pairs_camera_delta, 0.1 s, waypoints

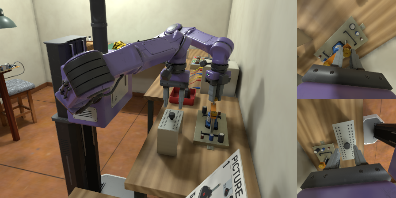R 89 18 806, -2 92 40, -97 -12 23, 42. L 286 -5 966, -1 91 41, 92 -15 36, 24. Base. Camera 1329, 1 -91 -41

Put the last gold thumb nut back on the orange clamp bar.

R: rotation rx=+0.0 ry=+0.1 rz=+0.0 | L: position x=+0 y=+13 z=+6 rotation rx=-0.2 ry=-0.1 rz=+0.0 grip=-24 | base forward=+0 left=+0 turn_left=+0.0
